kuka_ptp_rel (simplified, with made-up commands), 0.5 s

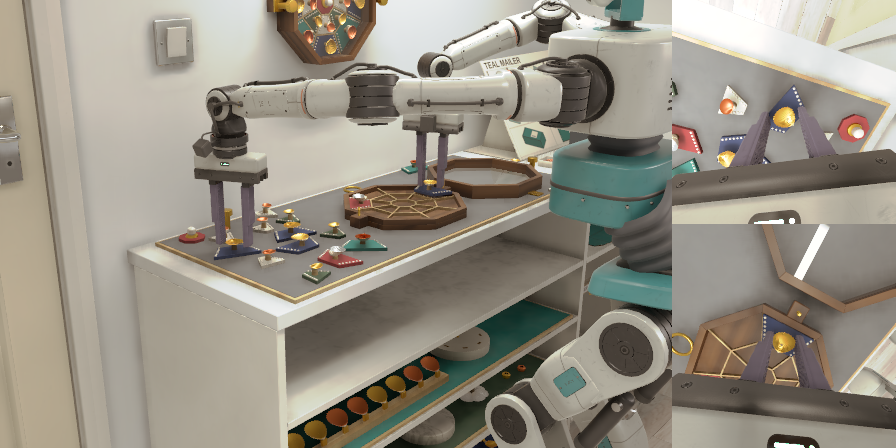R joints 105 1 -114 77 111 -71 138, 476 30 58, 0 0 -100, -94 -35 0, 34. L joints 93 56 -104 47 99 -83 107, 531 556 40, 0 0 -100, 89 45 0, 45. Torso joints 257. Base. Camera -614 1419 550, 67 -67 -32, -71 -71 -1

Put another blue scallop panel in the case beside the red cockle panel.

R: PTP_REL {A1 -1.03, A2 -0.02, A3 -0.54, A4 0.02, A5 -0.80, A6 0.95, A7 0.60}
R: GRIP(48.7)
L: PTP_REL {A1 -0.64, A2 -0.18, A3 0.08, A4 -0.34, A5 0.07, A6 0.46, A7 -0.25}
L: GRIP(28.4)
